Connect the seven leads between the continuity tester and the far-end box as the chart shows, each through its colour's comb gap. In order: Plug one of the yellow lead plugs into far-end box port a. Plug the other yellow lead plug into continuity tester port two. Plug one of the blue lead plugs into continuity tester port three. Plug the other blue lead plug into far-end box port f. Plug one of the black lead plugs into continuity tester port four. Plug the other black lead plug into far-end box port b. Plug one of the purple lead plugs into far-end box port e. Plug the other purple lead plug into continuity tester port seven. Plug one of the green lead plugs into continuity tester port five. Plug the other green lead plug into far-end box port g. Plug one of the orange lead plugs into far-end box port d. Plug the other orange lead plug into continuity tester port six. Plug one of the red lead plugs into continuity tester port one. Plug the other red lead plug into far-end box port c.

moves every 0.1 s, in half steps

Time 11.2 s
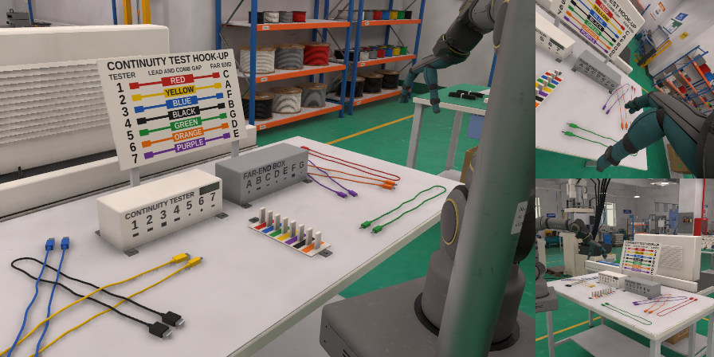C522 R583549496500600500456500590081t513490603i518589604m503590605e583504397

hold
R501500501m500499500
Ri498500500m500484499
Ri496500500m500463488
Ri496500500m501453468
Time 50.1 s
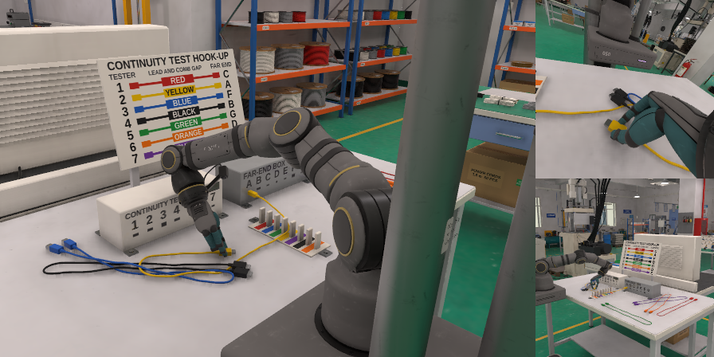C522 R483626470543590505511500401005t513526605i513550606m506537555e518558453

R500464500
R500436500499496499500t501518494i503483493m500500498
R497420500499488499500t500512497i502488496
R489424497499468499500t500510497i502490497
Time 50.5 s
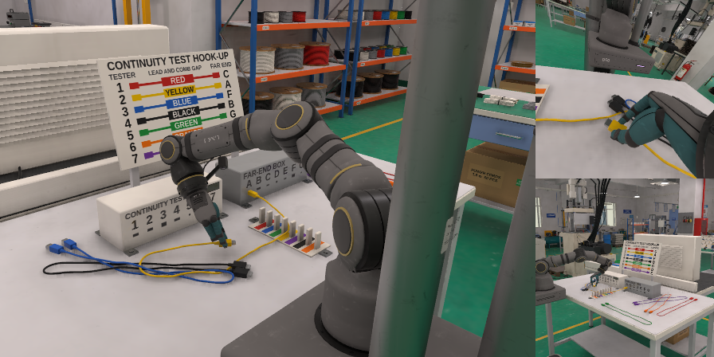C522 R483618470543590506513500401005t513526605i513550606m506537553e519554453

R480442493500448500500t501511496i502489496
R473466492500430500500t501514495i502487495
R471484492500420500500t501511497i501490497
R469494490499414499500
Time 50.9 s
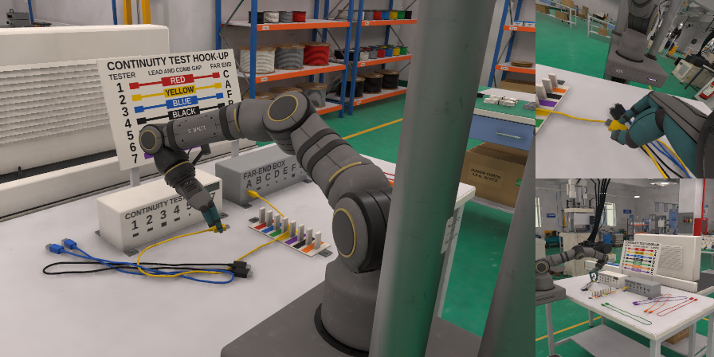C522 R479611469539590519543500410005t513526605i513551606m506537553e514550449

R469498490499414499500t501510497e462466464
R469498490500412500500i502489496e466458463
R469498493500414500500e471448456
R471500492500412500500t501511497i502488496e479448457
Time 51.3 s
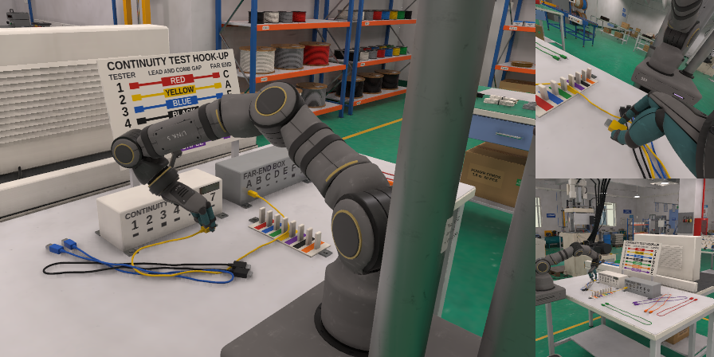C522 R475611468529590533576500435006t513526605i513551606m506537553e509544444

R472500493501414499500
R472500493501414499500
R473498495500414500500t501511497i502490497
R472498496500412500500
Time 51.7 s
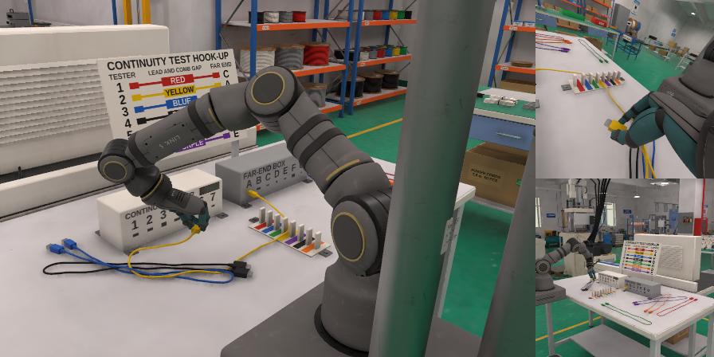C522 R469611468509590543598499482006t513526605i513551606m506537553e508537438

R472500496500412500500t501510497
R472500496500414500500
R472500496500414500500
R470502497500414500500
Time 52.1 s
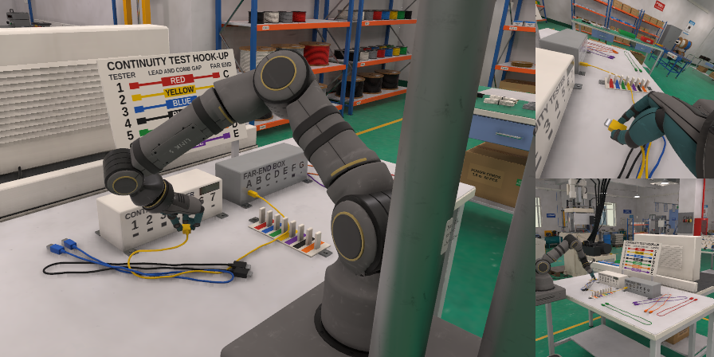C522 R464611467488590542596499529005t513526605i514551606m506537553e512530435

R467506500500414500500t501511497i501488496
R460522512500424500500t501510497i501489496
R454534523500436500500t501512497i501487496e508508515
R455542528500458500500t501514496i502486495
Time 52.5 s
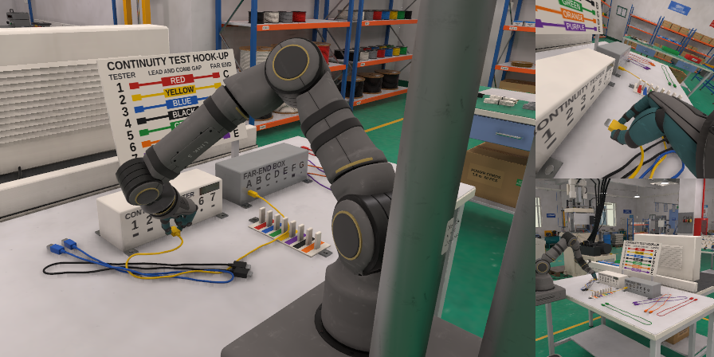C522 R457614468472590534575499566005t514526605i513551606m506537553e515527434

R465538527500476500500t501516495i503484494
R479526519t501518494i503482493
Rt502519493i504480492
Rt501514496i502486495
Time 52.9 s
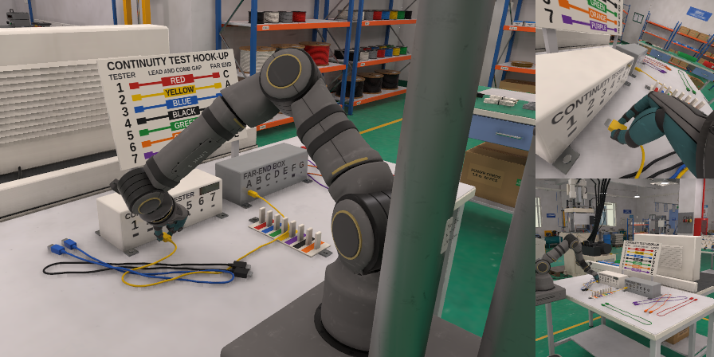C522 R452619471469590531568499574005t513527605i513550606m506537553e513531437

Rt501510497i502490497
hold
hold
R493500507499500499500
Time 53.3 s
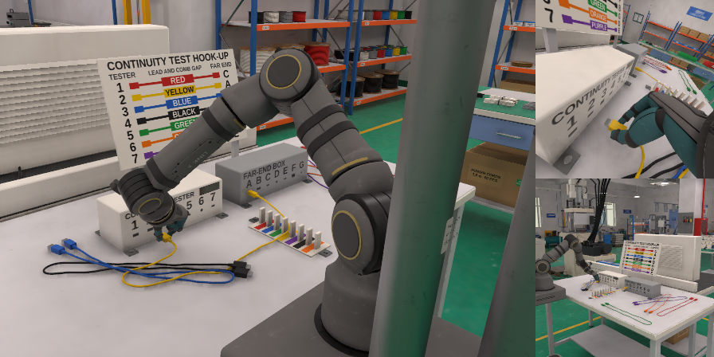C522 R452619471469590531568499574005t514526605i513551606m506537553e513531437

R482500513499498496500
R474500521500498494500
R471498524502498493500
R475498520
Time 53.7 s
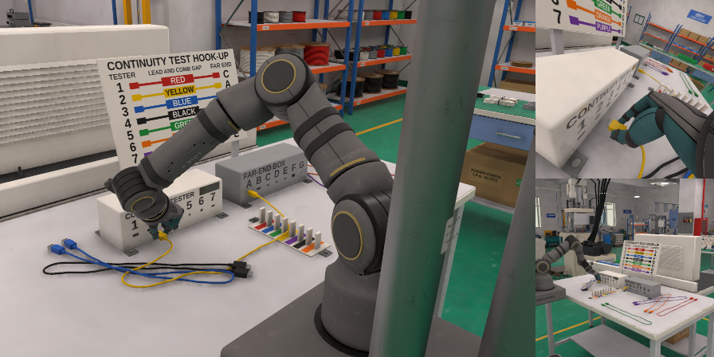C522 R449619474471591530567497574005t514526605i513551606m506537553e511533438

R481498518
R487498512
R491500511
hold
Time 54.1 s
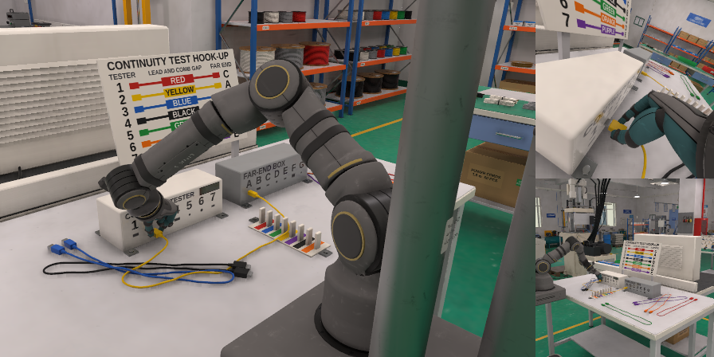C522 R447619476472591531567496574005t514526605i513551606m506537553e509535438

hold
Rt501511497i501488496
Rt502513496i502486495
Rt502515495i503485494
Rt503517494i503483493
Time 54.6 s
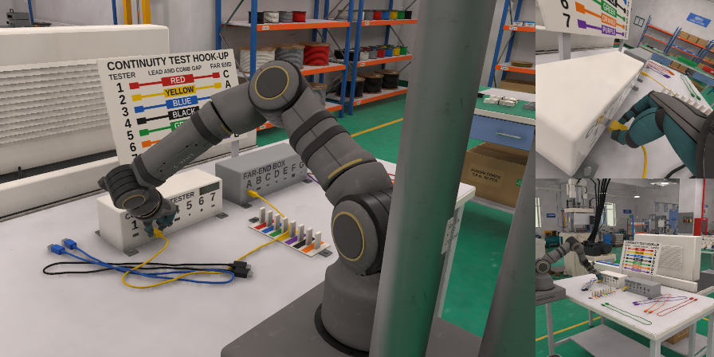C522 R446619476472591531567496574005t513526605i513551606m506537553e509535438

R497500503t504524490i505476489
R493500504500502500500t504528488i505472486
R491500505
R488500508500504500500
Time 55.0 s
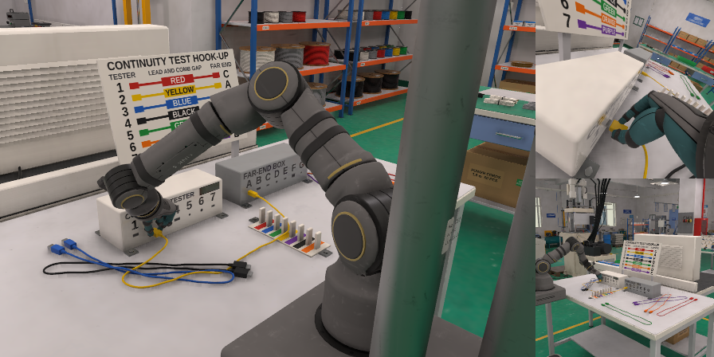C522 R446619476472591531568496574004t512527604i513550606m506537553e509536438

R487502507
R484502506
R481502509499502501500
R480502508
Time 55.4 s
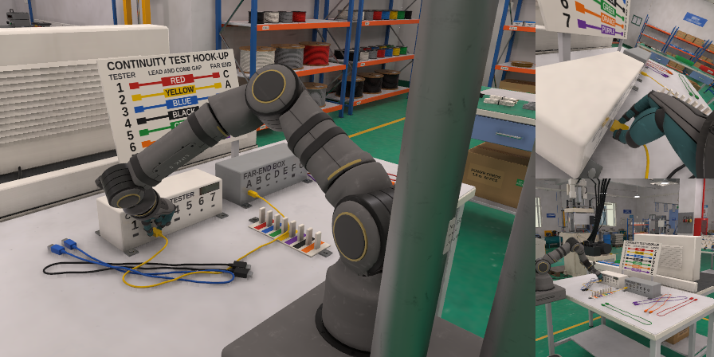C522 R445619477473591531569496573004t511528604i513551606m506537553e508537438

R480504510
R480504510501500501500t509526488
R478504512
R480504513t507525489i506470485
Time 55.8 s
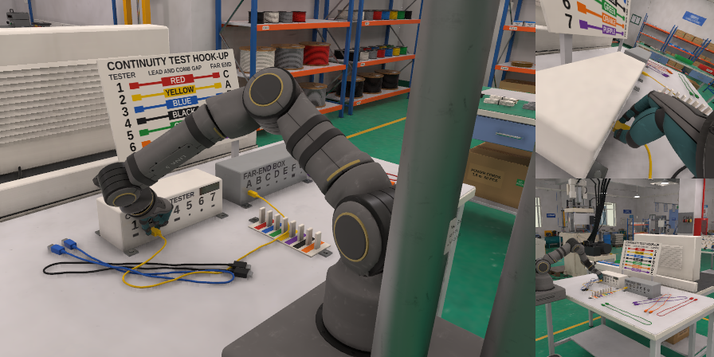C522 R443619478473591531570496572003t511529604i513552606m506537553e506539438

R485502511
hold
hold
hold
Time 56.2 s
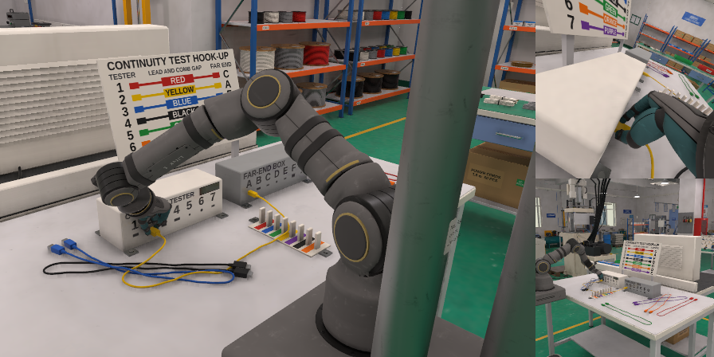C522 R443619478473591532570496571003t508530603i513552606m506537553e506539438

R497502503500496500500t506519493i504476490
R506500497500494500500t502507498i501491498
R515500492t500499500i499500500
R520498490501494501500i499501500
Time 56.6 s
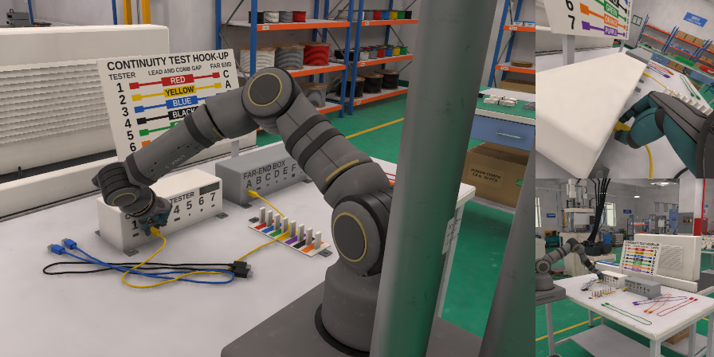C522 R443619478473591531568496573005t508528604i513554607m506537553e507538438

R520496490t499499500i500502500
R515490492t499499499i500502499
R512480495t500496499i500505499m500500502
R509472492t503495500i500504499
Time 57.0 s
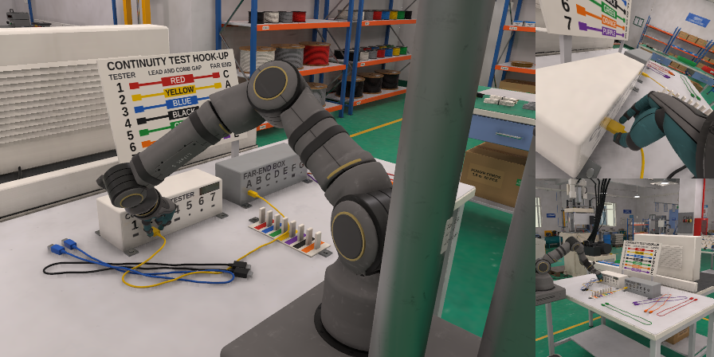C522 R445618477472591531567496574009t508525604i513555606m506537553e509535438

R512456481499496501500t504495501i500502500m500500505
R511446468499494501500t504498501m499500505
R491450451497484503500i500499500m499500505
R464462440497476503500m500501503e506478483
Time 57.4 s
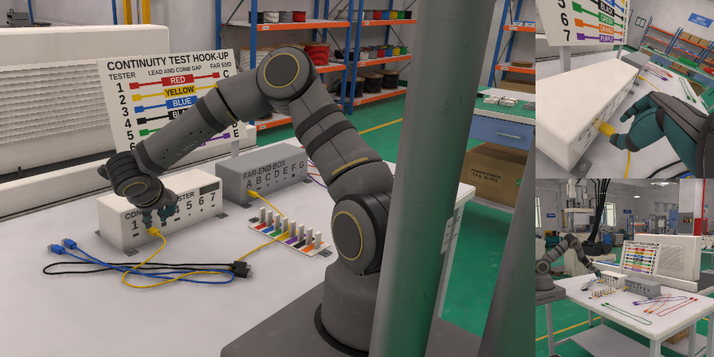C522 R447611472470591530565496576015t512521604i513558606m505537559e513529435

R439478434497470506500m500500502e492494488
R428490436497468506500m500500502
R436496448498472504500
R451498461497478503500
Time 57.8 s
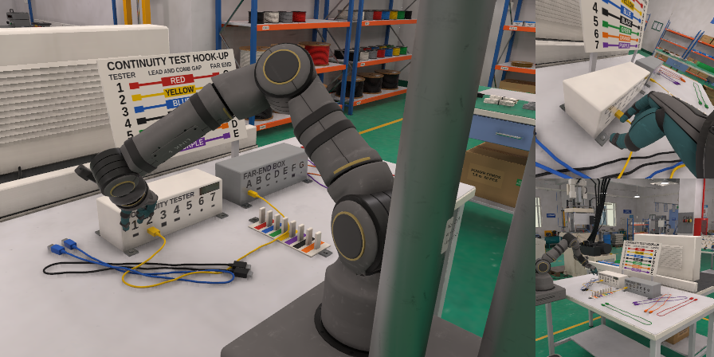C522 R437608462464590523552499585014t512521604i513558606m505537561e511529433

R471498477499486501500m500500501
R486498491
R494500497
hold
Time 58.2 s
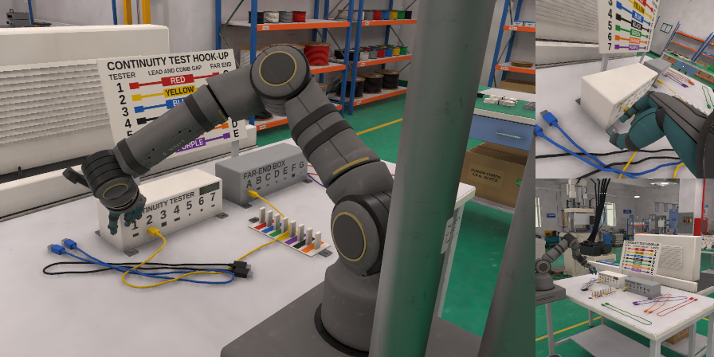C522 R433608459462590520547500588014t512521604i513558606m505537562e509529433

hold
hold
B499504500
B498516499
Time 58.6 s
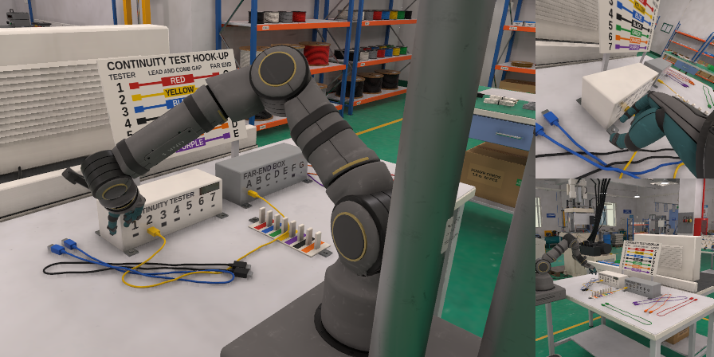C522 R433608459462590520547500588014t512521604i513558606m505537562e509530433

B496532498
B495542498
B495541499
B496529499
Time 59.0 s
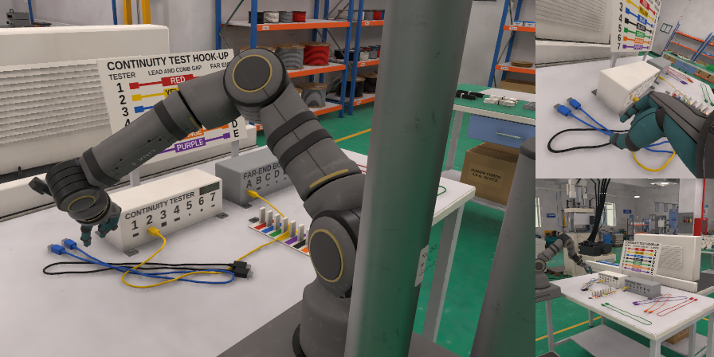C522 R424608446462590521547500588014t512521604i513558606m505537562e501529421

hold
hold
hold
hold
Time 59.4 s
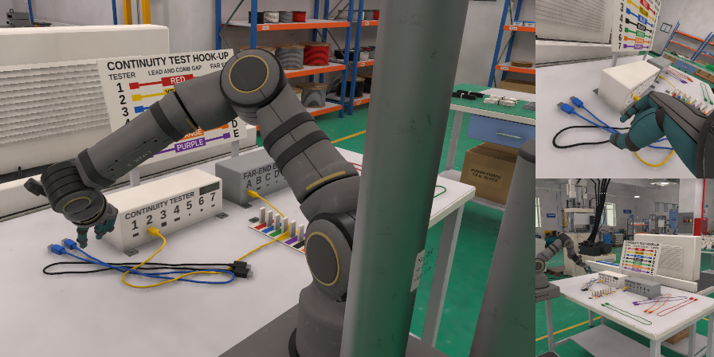C522 R423608446462590521547500588014t512521604i513558606m505537562e499529419

hold
hold
hold
R488502514
R472506526
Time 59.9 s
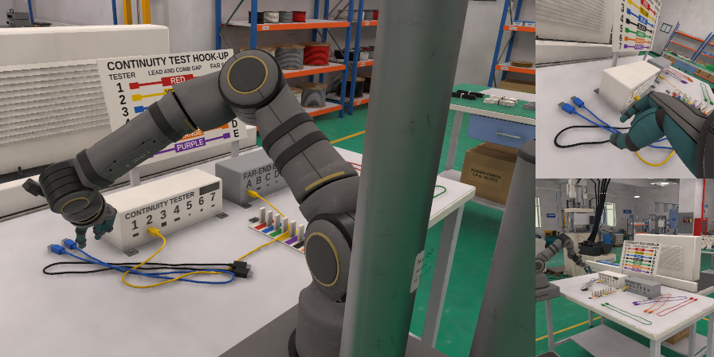C522 R423608446462590521547500588014t512521604i513558606m505537562e499530419

R448514547
R429518565
R419520574
R419520574
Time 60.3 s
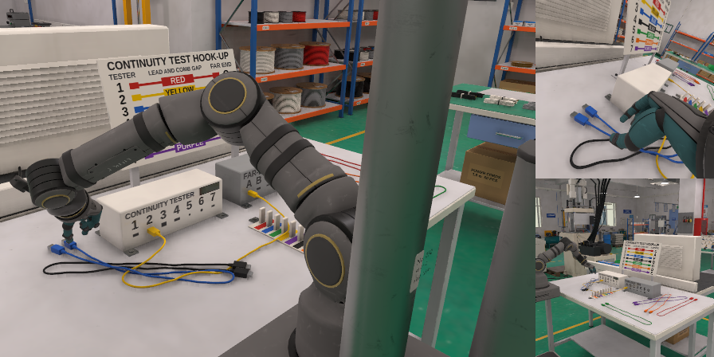C522 R412611456462590520548500588014t512521604i513558606m505537562e493538420

R432518562
R451514547
R472508528
hold
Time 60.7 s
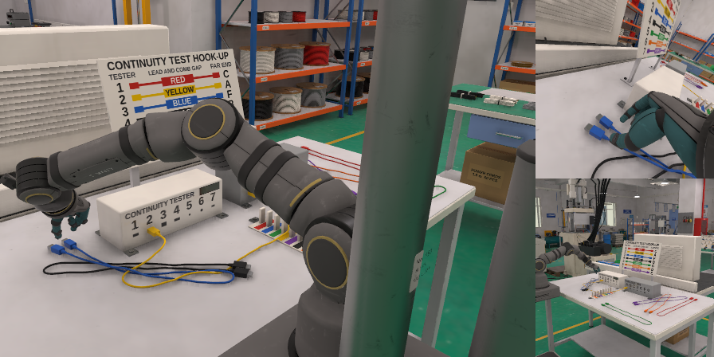C522 R404613462463590520547500588014t512521604i513558606m505537562e486547420

hold
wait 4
R501498501
R501496501
hold
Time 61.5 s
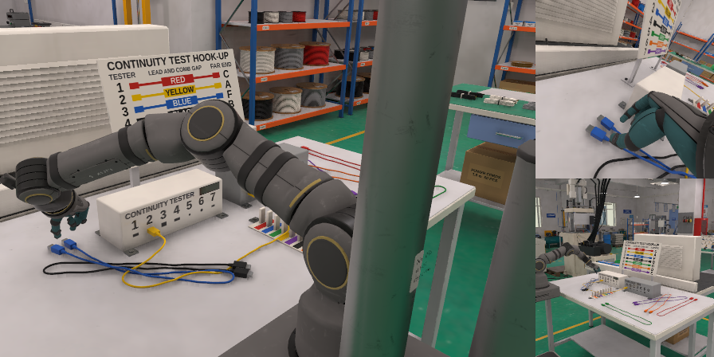C522 R404613463462590521547500588014t512521604i513558606m505537562e485548420

hold
hold
hold
R491514505t500502499i500496499
R481530506t501507499i501492498m500500499
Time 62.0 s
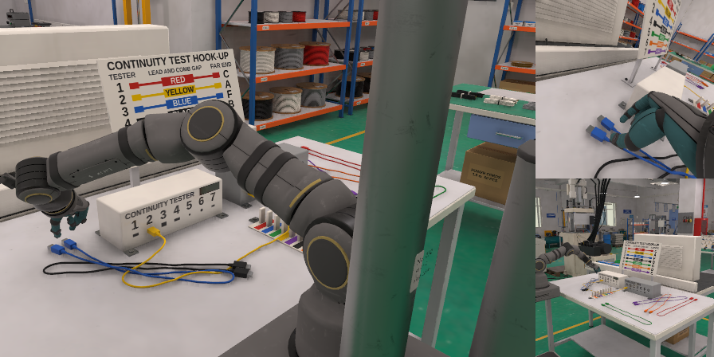C522 R403613463462590521547500588012t513522604i513556605m505537562e485548419

R470552511t500502500i500497500m500500501
R465562513501498501500t501505499i501495499m500500499
R471562510t500497501i500504501m500500501
R484552506
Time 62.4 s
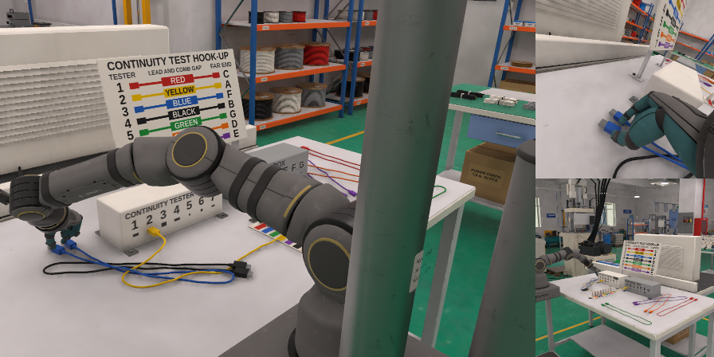C522 R398623465462590521547500588008t513525604i513553605m505537562e480557417

R494532503i499504501
hold
hold
hold
Rt500503500i500497500
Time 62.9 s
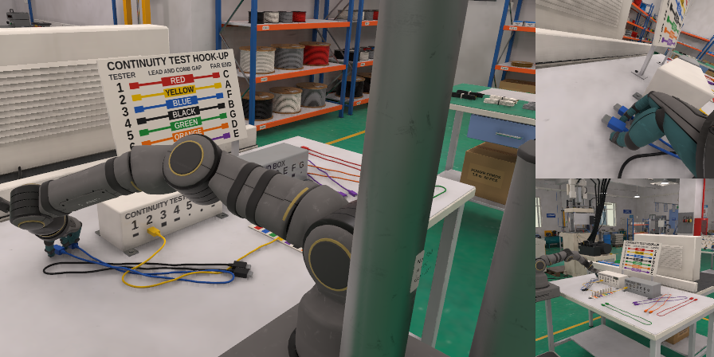C522 R398625465461590521547500589011t513523605i513556606m505537562e479560417

Rt499505500i500494500
hold
R501502501t500505500i501494500
Rt499502500i500498500
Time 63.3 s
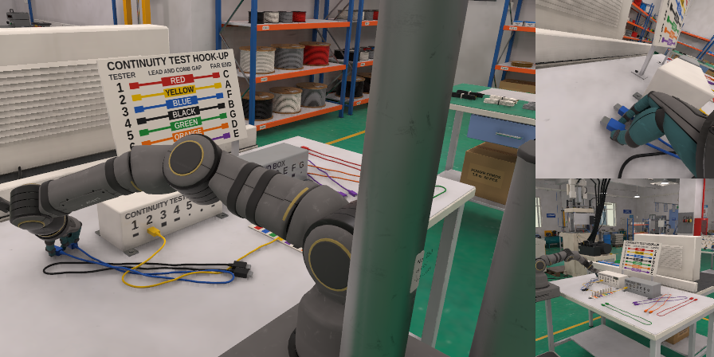C522 R398625465461590521546500589006t513526605i513551606m505537562e479560417

Rt500509497i501491497m500500499
Rt501518493i503483492m500500497
Rt502524490i505478489
Ri504479490m500500497
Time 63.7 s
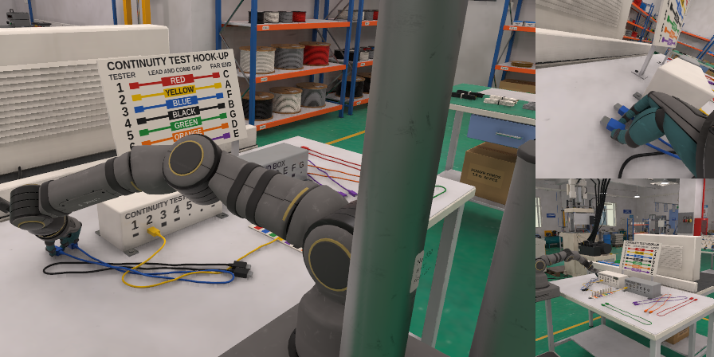C522 R398626465461590521546500589003t514527604i513549605m505537560e479560417

Rm500500497
hold
Rm500500497
hold
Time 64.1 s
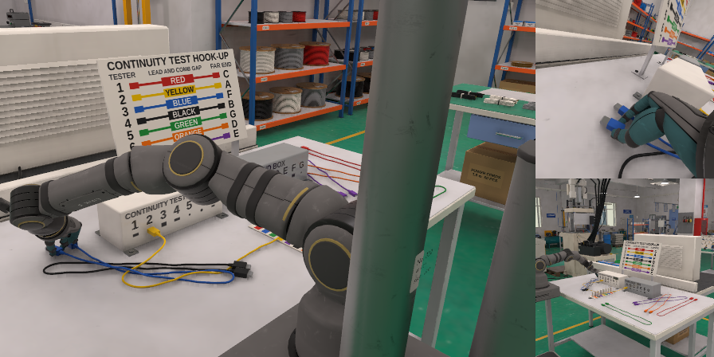C522 R398626465461590521546500589003t514528604i514549605m505537557e479560417

hold
Rm500500498
R501492501
R501476501
R501454501t501519492i503482492m500501498
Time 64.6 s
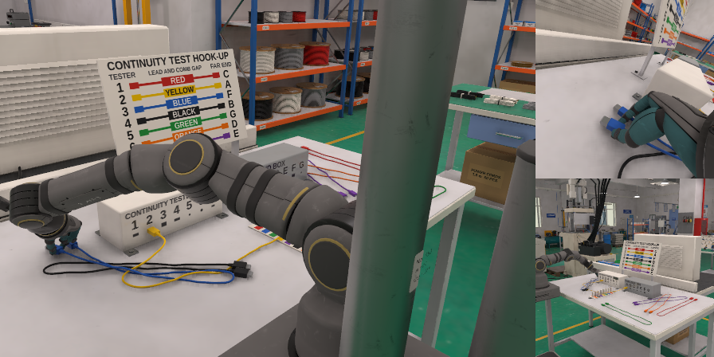C522 R398624465461590521547500588003t513528604i514549605m506537554e479560417

R503432500t501513496i502488496
R516424499499502501500t500510497i501490497
R537428496499506501500t501510497
R570446490499510501500
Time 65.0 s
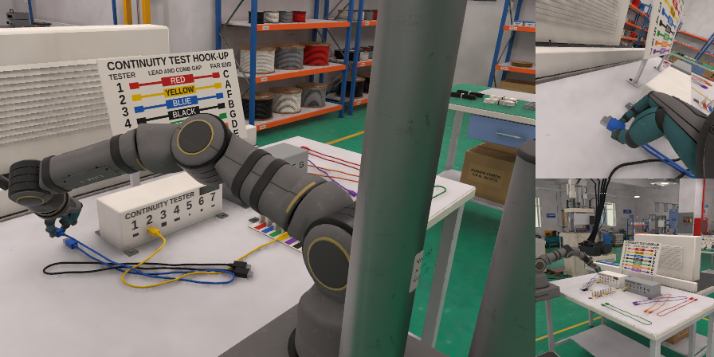C522 R400613465461590521548500588004t513527604i513550606m506538553e482553418

R604468486500514500500
R635484482500518500500t501513496i502487495e588406531
R658494480500518500500t501515495i503485494
R669500492499518499500t501517494i503483493
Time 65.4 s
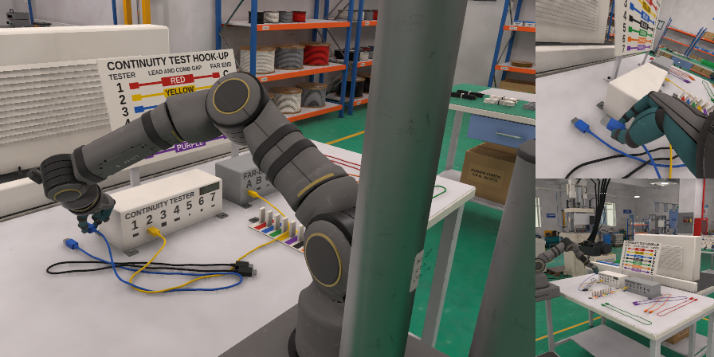C522 R420610462462589525555500584004t513527604i514549605m506538553e494538422

R668502514499518499500t502520493i504481492
R665504538499520499500t502522492i504479491
R658504554499520499500t502523491i504478490
R648508555499520499500i504479490
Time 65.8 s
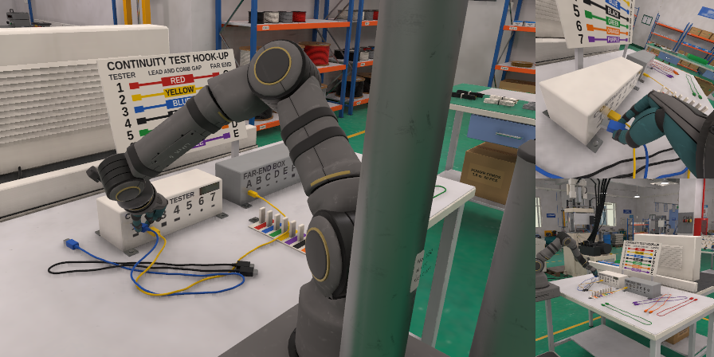C522 R445611467464589528563501578004t511527604i514549605m506538553e510526423

R631512545499518499500t505523490
R600522536500516500500e545486502
R562536535500512500500
R524544535t505519493i502481492
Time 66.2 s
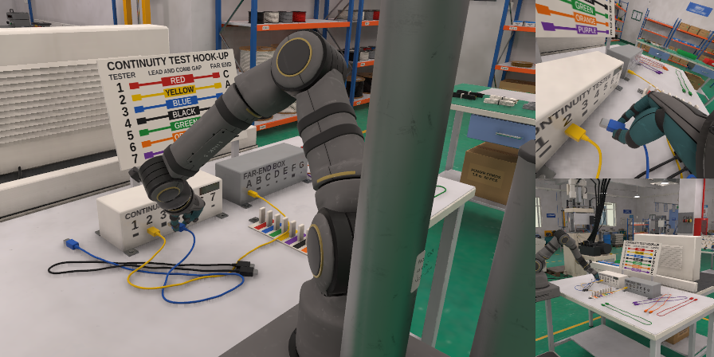C522 R461614473467589531569501572003t512528604i515549605m506538553e518523422

R499544531t505513496i501488495
R489532524t504510497i499490496
hold
hold
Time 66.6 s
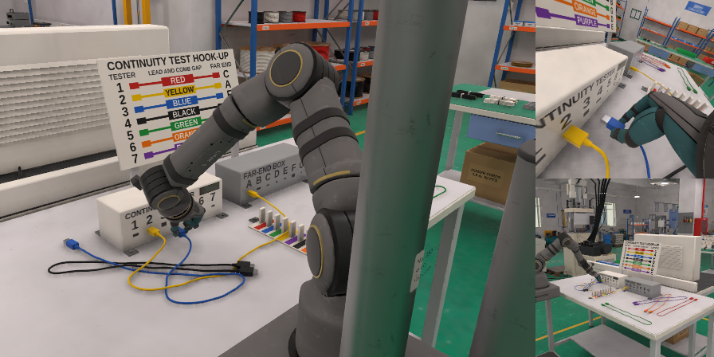C522 R460619477467589531570501572004t515527604i513550605m506538553e516527426

Ri502490497
hold
hold
R490500507500494497500
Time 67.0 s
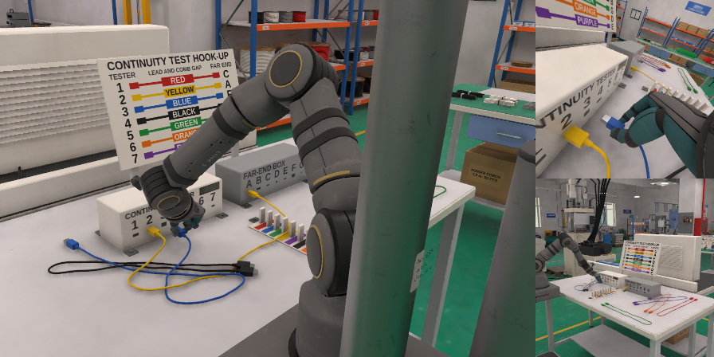C522 R460619477467589531570501572004t515527604i514550606m506538553e516528426

R482498513502488496500
R475498520500484494500
R472498523500484494500
R477498519499488496500t499510497i501489496
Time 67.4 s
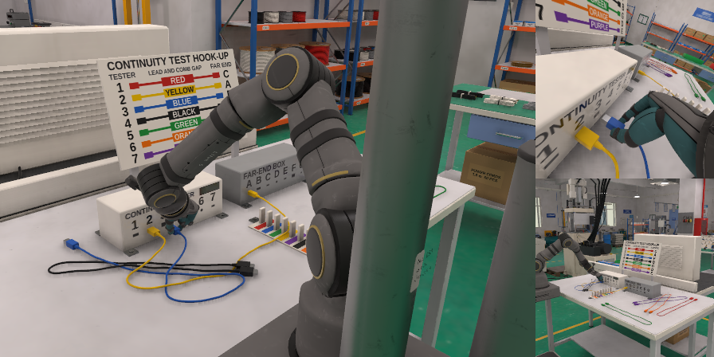C522 R456619480468590529564498577004t515527604i514550606m506538553e515529427

R482500516500492497500
R487500512
R490500509
hold
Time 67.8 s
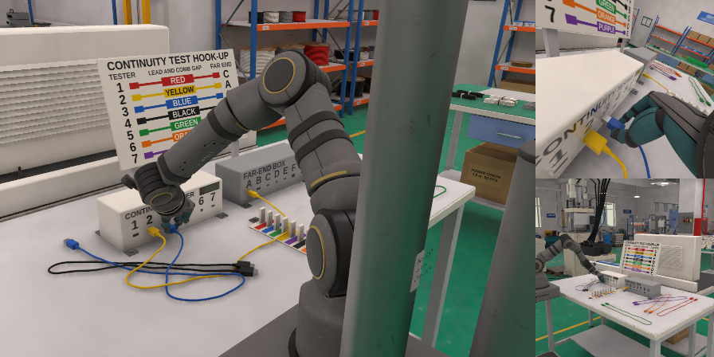C522 R454619481468590528562498579004t515527604i513550605m506538553e514531428

hold
Rt500511497i502488496
R499500501t500514496i502486495
Rt501516495i503484494
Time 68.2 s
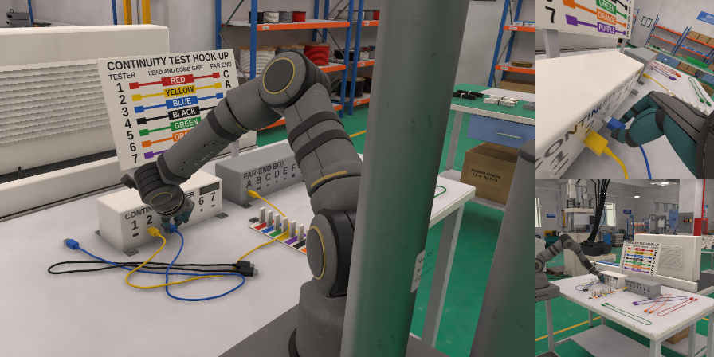C522 R454619482468590528562498579004t514528604i513550606m506538553e514531428

Rt501518493i503481492
R497500503t502524489i505475487
R491500505t502526488i502472485
R486500505500500500500
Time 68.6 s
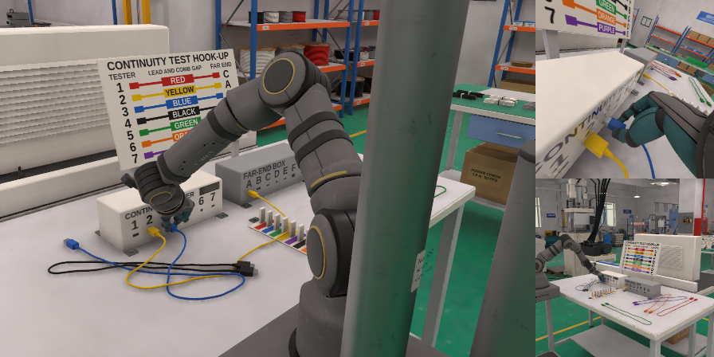C522 R453619482468590528562498578003t512529604i514550606m506538553e513531428

R487500507500502500500t504525488
R487500507t506526488i505473486
R485500508
R485500508500502500500
